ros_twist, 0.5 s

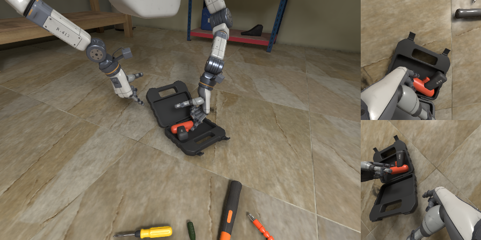R 123 -121 152, -31 83 -46, 45 -29 -84, 72, tips 15 -12 123, 15 105 124, 6 44 75, -10 40 66, -22 39 59. L 299 -29 74, -30 -80 -51, -43 -37 83, 71, tips 15 12 123, 15 -105 124, 6 -44 74, -10 -40 66, -21 -39 60. Camera 763 -429 490, -64 51 -57, 61 79 2

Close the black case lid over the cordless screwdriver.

right_twist: {linear: {x: 0.000, y: 0.000, z: 0.000}, angular: {x: 0.00, y: 0.00, z: 0.00}}
right_gripper: {position: 0.072}
right_thumb: {thumb_x: 0.000, thumb_y: 0.000, thumb_z: 0.000}
right_index: {index_x: 0.000, index_y: 0.000, index_z: 0.000}
right_middle: {middle_x: 0.000, middle_y: 0.000, middle_z: 0.000}
right_ring: {ring_x: 0.000, ring_y: 0.000, ring_z: 0.000}
right_little: {little_x: 0.000, little_y: 0.000, little_z: 0.000}
left_twist: {linear: {x: -0.024, y: 0.012, z: 0.000}, angular: {x: 0.00, y: 0.00, z: 0.00}}
left_gripper: {position: 0.071}
left_thumb: {thumb_x: 0.000, thumb_y: 0.000, thumb_z: 0.000}
left_index: {index_x: 0.000, index_y: 0.000, index_z: 0.000}
left_middle: {middle_x: 0.000, middle_y: 0.000, middle_z: 0.000}
left_ring: {ring_x: 0.000, ring_y: 0.000, ring_z: 0.000}
left_little: {little_x: 0.000, little_y: 0.000, little_z: 0.000}
